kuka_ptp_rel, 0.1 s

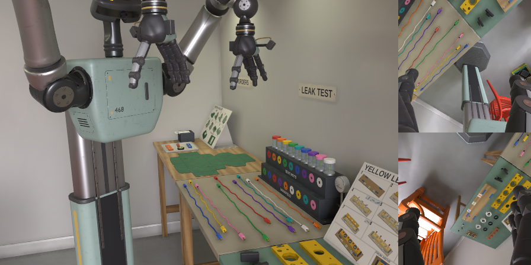R joints 160 22 -130 100 -77 60 62, 456 -165 586, 0 0 -100, 0 100 0, 126, tips 0 -75 145, 23 74 147, 0 74 147, -23 74 147. L joints 160 31 -131 108 -77 55 -111, 443 211 550, -2 -2 -100, 12 -99 1, 126, tips 0 76 145, 23 -103 129, 0 -74 147, -23 -103 129. Torso joints 841. Base. Camera 1112 -753 628, -66 73 -20, 75 66 -4

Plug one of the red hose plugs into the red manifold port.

R: PTP_REL {A1 0.01, A2 -0.04, A3 -0.05, A4 -0.07, A5 -0.02, A6 0.04, A7 -0.08}
L: PTP_REL {A1 -1.76, A2 1.23, A3 1.01, A4 0.27, A5 -0.57, A6 -1.28, A7 3.63}
